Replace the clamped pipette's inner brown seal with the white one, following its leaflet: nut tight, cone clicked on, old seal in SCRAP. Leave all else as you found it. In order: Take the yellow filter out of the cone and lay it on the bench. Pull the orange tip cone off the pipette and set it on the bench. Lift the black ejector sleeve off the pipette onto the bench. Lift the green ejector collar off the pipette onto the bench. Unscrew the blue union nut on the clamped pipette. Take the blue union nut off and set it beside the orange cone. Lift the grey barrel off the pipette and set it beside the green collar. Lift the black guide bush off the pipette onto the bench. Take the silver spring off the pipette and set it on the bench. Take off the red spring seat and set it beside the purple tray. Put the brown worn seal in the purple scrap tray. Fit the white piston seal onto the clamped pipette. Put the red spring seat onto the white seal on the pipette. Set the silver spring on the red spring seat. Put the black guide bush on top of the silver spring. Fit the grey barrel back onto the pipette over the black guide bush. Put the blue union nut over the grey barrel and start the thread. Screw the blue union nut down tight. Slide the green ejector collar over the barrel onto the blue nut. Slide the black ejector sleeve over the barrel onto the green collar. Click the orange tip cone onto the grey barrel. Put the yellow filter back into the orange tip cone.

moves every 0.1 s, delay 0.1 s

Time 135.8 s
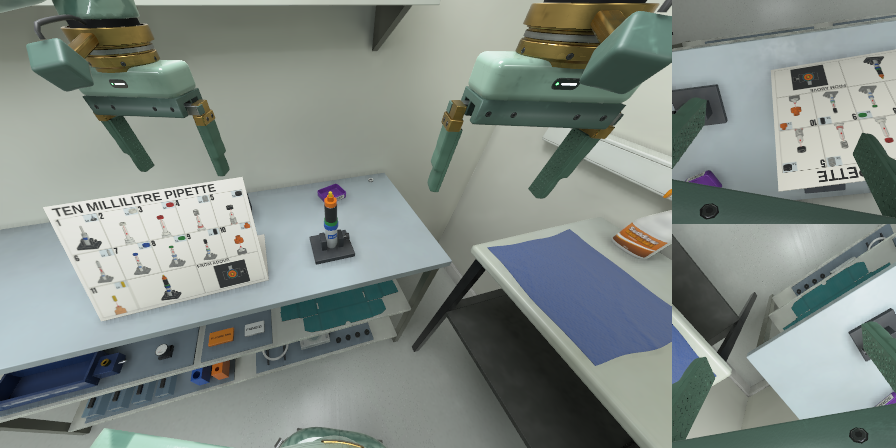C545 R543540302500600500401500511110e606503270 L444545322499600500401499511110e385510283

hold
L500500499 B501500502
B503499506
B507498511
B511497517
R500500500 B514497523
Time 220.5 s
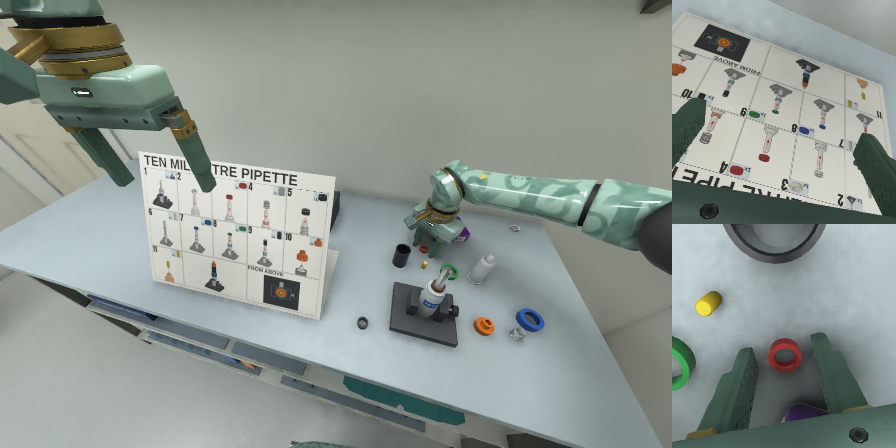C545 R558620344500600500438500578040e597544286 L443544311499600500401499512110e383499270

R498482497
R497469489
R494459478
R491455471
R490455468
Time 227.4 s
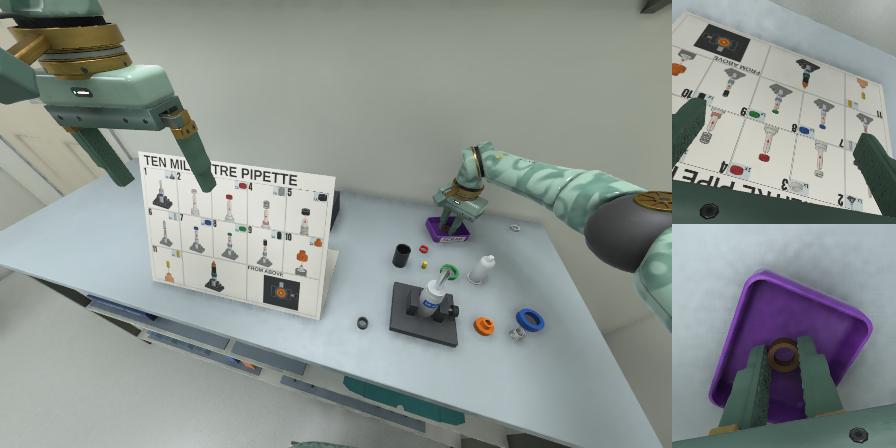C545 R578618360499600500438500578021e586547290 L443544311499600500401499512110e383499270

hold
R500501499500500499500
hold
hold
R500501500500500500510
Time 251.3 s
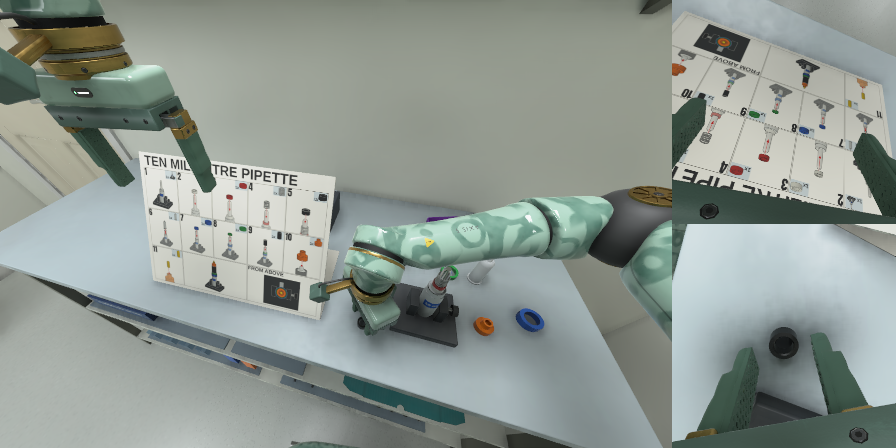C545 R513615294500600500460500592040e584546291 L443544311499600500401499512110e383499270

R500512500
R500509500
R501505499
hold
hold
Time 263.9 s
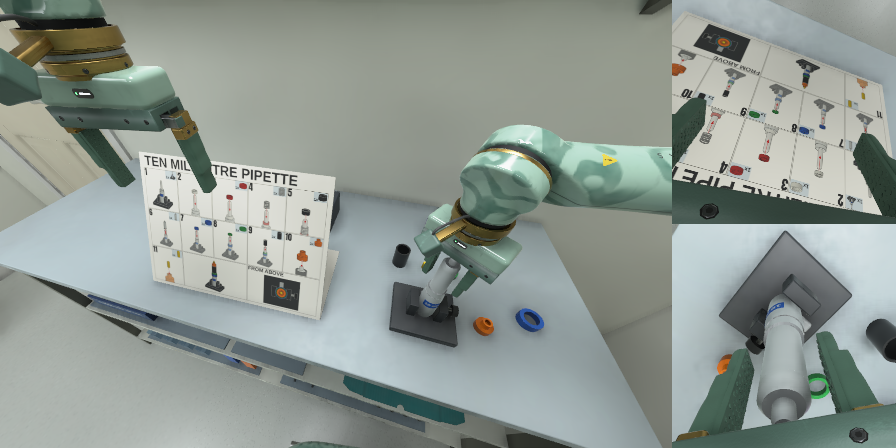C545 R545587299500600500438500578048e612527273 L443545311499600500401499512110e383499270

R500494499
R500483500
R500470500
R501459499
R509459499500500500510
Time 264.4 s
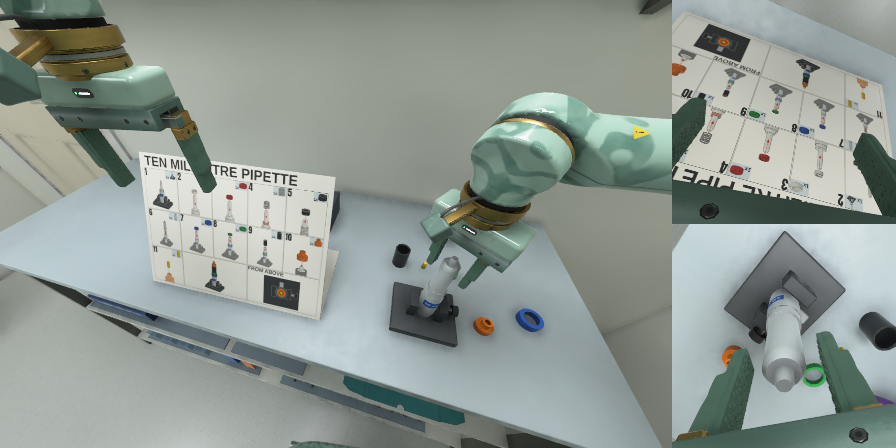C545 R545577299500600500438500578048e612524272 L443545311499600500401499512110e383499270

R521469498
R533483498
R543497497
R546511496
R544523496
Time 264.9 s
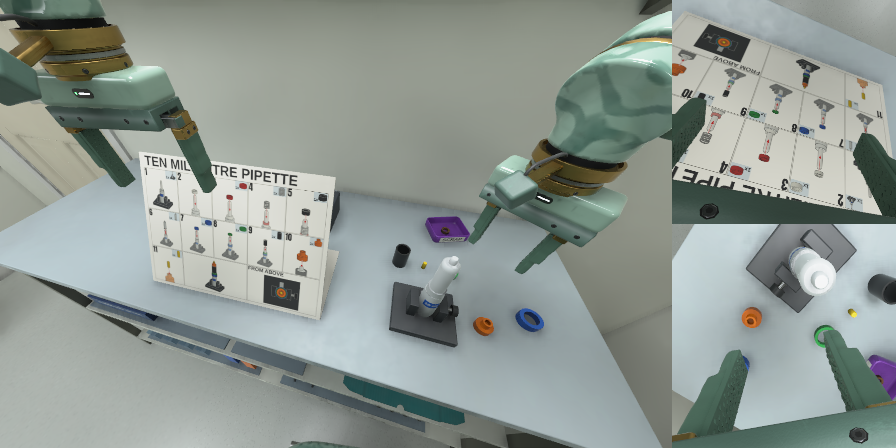C545 R561567298499600501438499578058e620518260 L443545311499600500401499512110e383499270

R540532496
R536537497
R533540497
R532541496500500499500
R531542496
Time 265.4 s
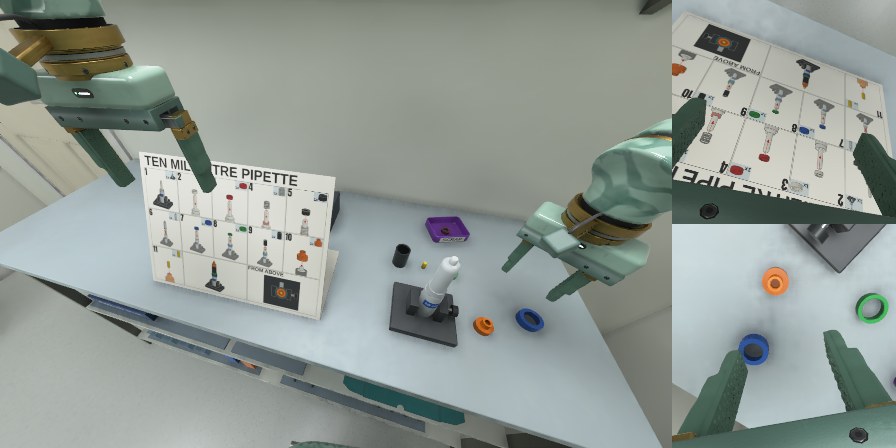C545 R581586297499600500438499578058e631529245 L443545311499600500401499512110e383499270

R530542497500500499500
R529541497
R527539497
R522532497
R515523498
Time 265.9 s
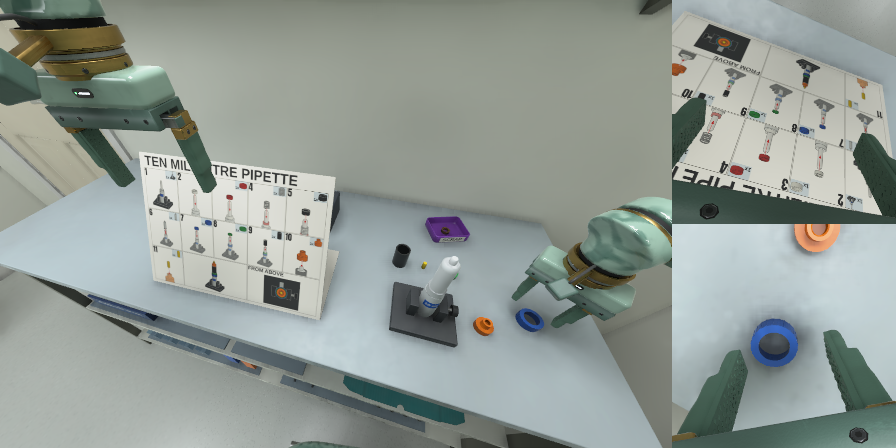C545 R597609295500600500438500578058e634538236 L443545311499600500401499512110e383499270

R508514499
R504505499
R501500499
hold
hold
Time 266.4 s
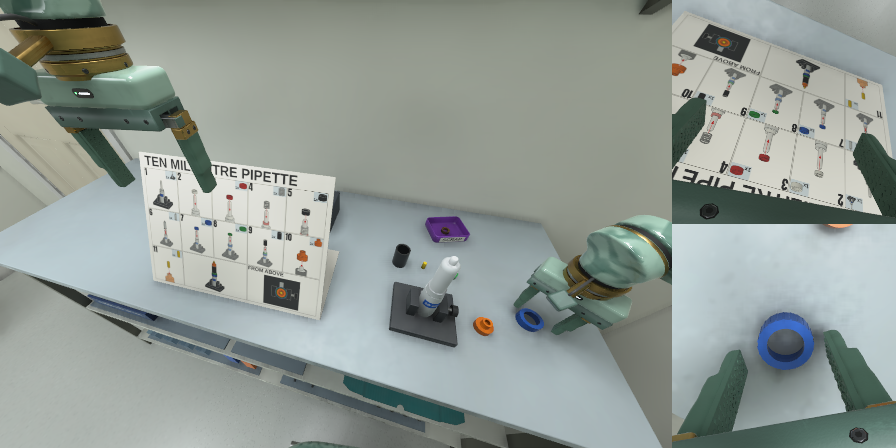C545 R600614295500600500438500578058e634540234 L443545311499600500401499512110e383499271

R499505500
R499510501
R500510501
R500507500e499498504
hold
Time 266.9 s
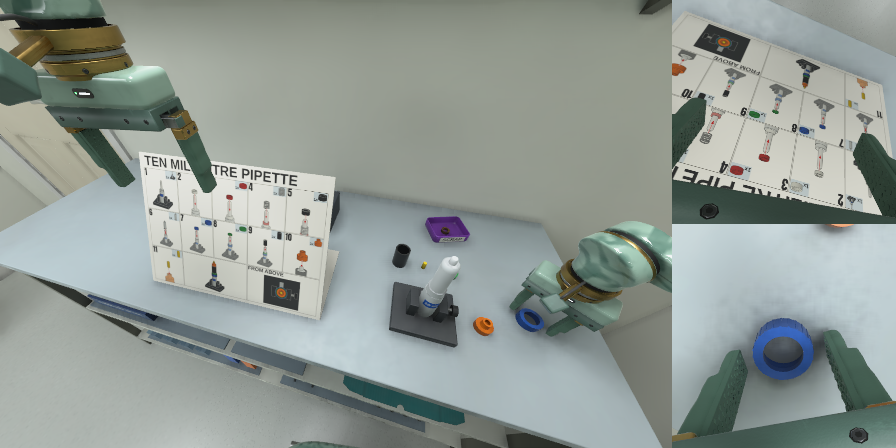C545 R600618295500600500438500578058e634541235 L443545311499600500401499512110e383499270

hold
R500500499
R500500499500500500460
R500500500500500500460
R500499500500500500460
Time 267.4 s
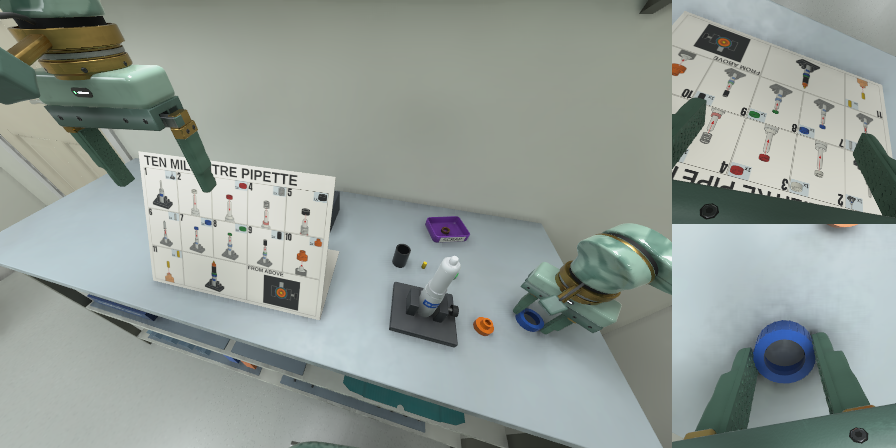C545 R600618295500600500438500578042e634540235 L443544311499600500401499512110e383499270

R500499500500500500490
R500500499500500500490
R500500499500500500490
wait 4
R496489500
R492477501500499500500
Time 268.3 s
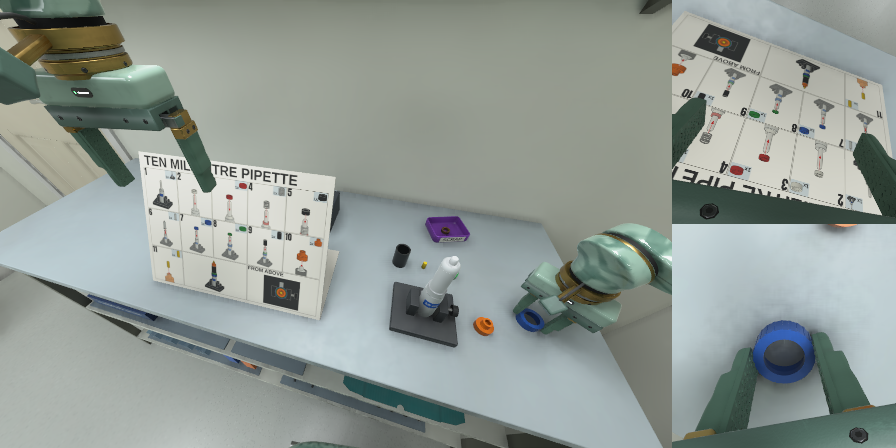C545 R600617295500600500438500578042e634540235 L443544311499600500401499512110e383499270

R485467501500494500500
R478459502500488500500
R475456502499486500500
R474456502499486500500
R472457502500486500500
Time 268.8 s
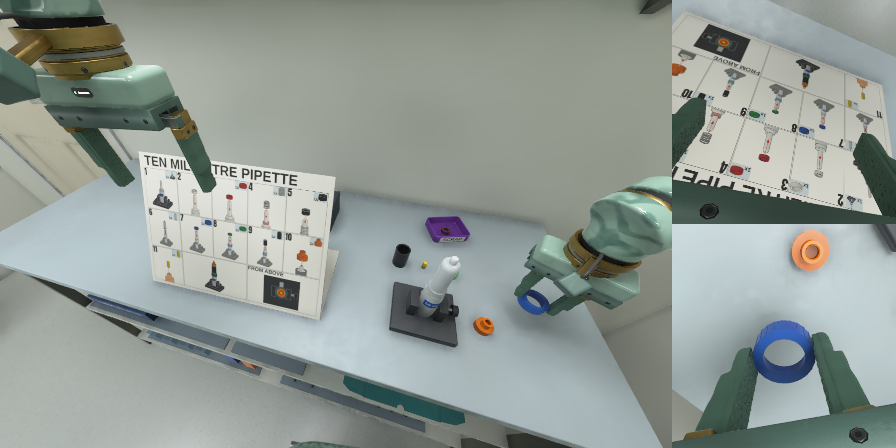C545 R590597296500600500425500566042e633535238 L443544311499600500401499512110e383499270

R472457502500485500500
R471458502499485501500
R470459502499486501500e487475520
R468461502500486500500
R465463502500486500500
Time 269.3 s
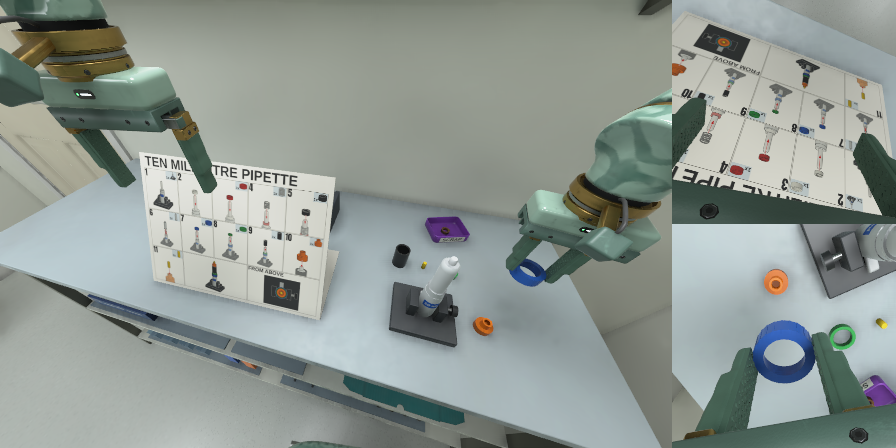C545 R574575298500600500410500543042e628525248 L443545312499600500401499512110e383499271

R461469503500486501500
R458476504500485501500
R456488503500486500500
R458499502500486500500
R470507501500486501500
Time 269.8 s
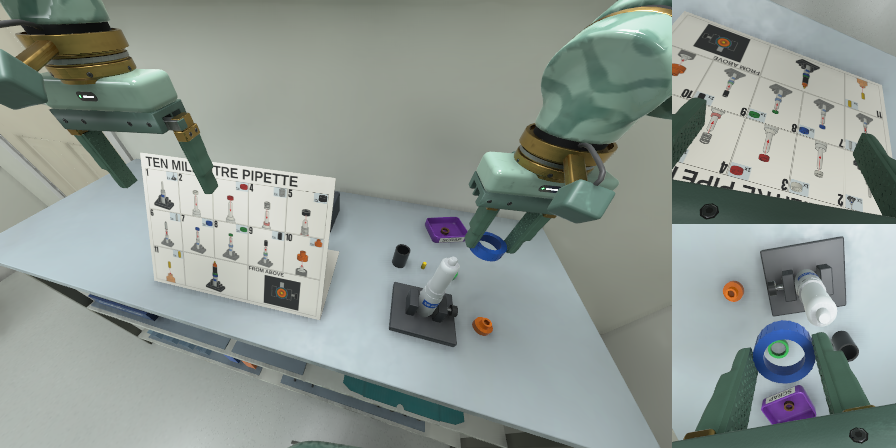C545 R552563299501600500401501517042e616514263 L443545312499600500401499512110e383499271

R483511500500487501500
R493508500500492501500
hold
hold
hold
hold
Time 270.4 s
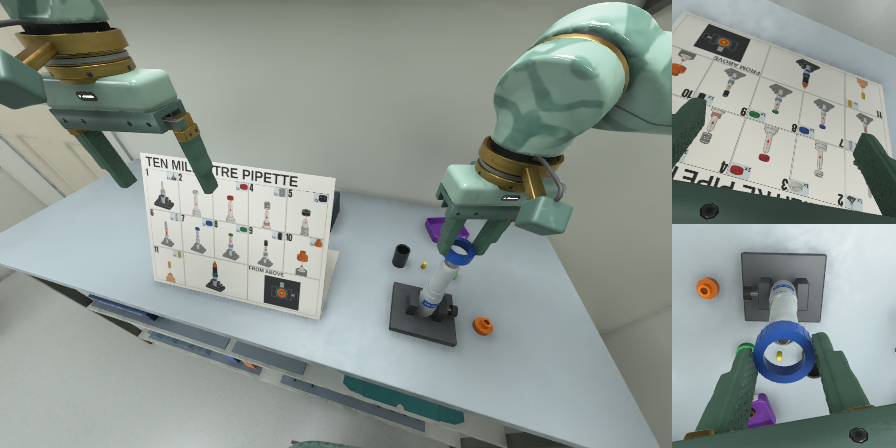C545 R545566300500600500400500502042e611514269 L443545312499600500401499512110e383499271

hold
R501500499
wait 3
R500509499
R500518499
R500525500
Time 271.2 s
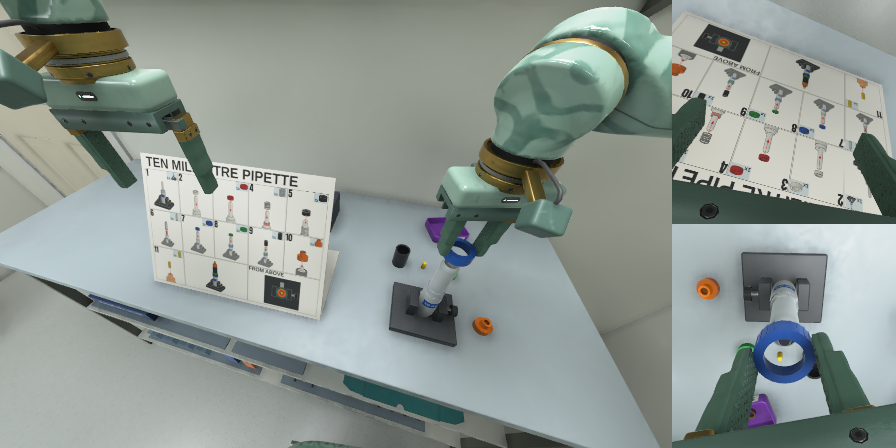C545 R545568300500600500400500502042e611515270 L443545312499600500401499512110e383499271

R500529499501499500500
R500530499
R500529499
R500528499
R500525499
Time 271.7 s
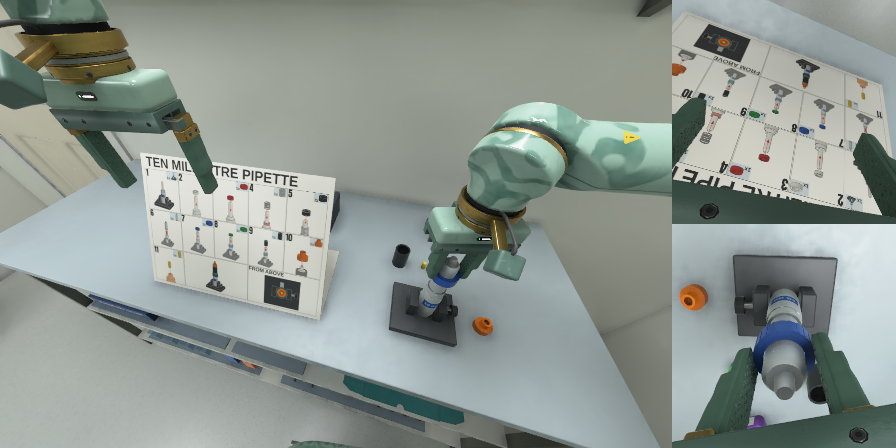C545 R545583300500600500400500501042e612523272 L443545312499600500401499512110e383499271

R500517499
R500510499
hold
R500501499
hold
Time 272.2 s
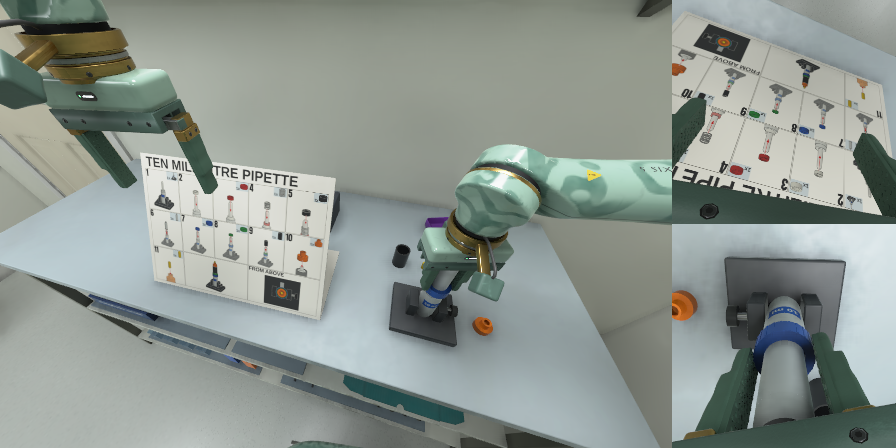C545 R545592300500600501400500501041e612528273 L443545312499600500401499512110e383499271

hold
R500501500499525500500
R500501501499549500500
R500501501500558501500
R501501501500559500500
R501501501500559500500
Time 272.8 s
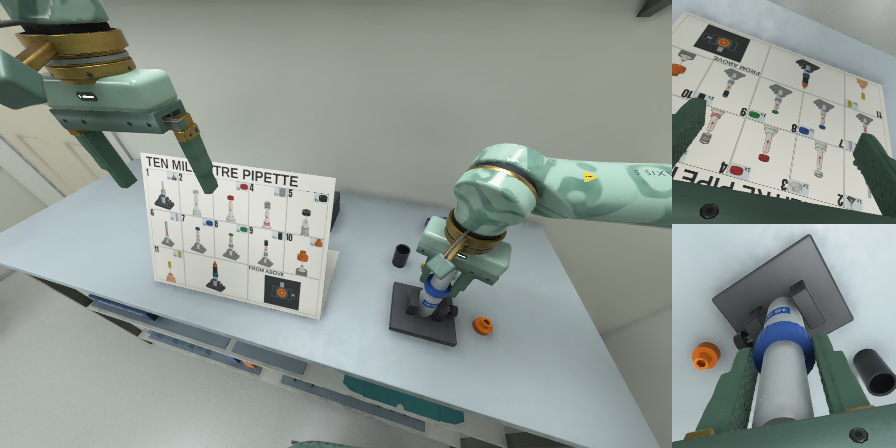C545 R545592300500600500424500565041e612531274 L443545312499600500401499512110e383499271

R501501501501559500500
R501501501500559500500
R501501500500559500500
R501501500501559500500
R501501500500559500500
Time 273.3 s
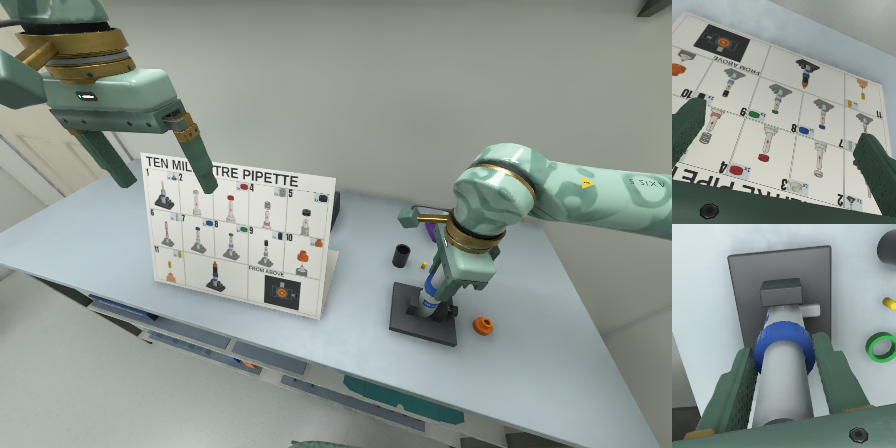C545 R545592300500600500524500597041e613537274 L443545312499600500401499512110e383499271

R501501500500559500500
R501501499500559500500
R501501499500559500500
R501501499500559500500
R501501499500559500500
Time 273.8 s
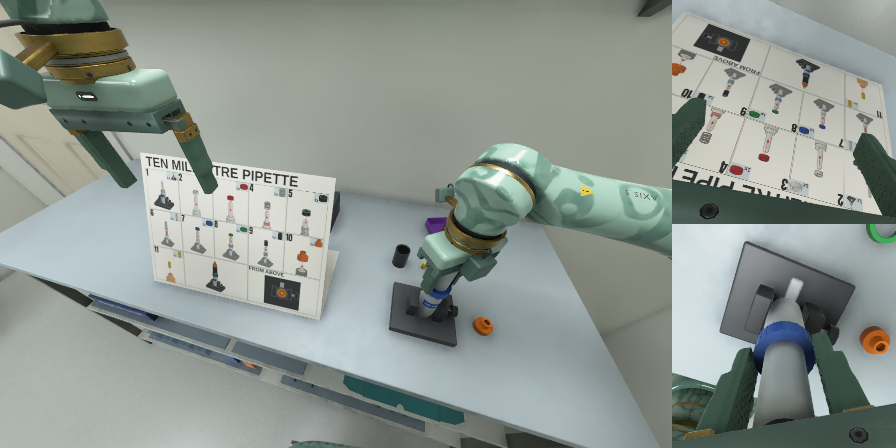C545 R545592300500600500598500521041e613543274 L443545312499600500401499512110e383499271

R500501499499559500500
R500501499499559500500
R500501499500559500500
R500501499500559500500
R500501499500559500500
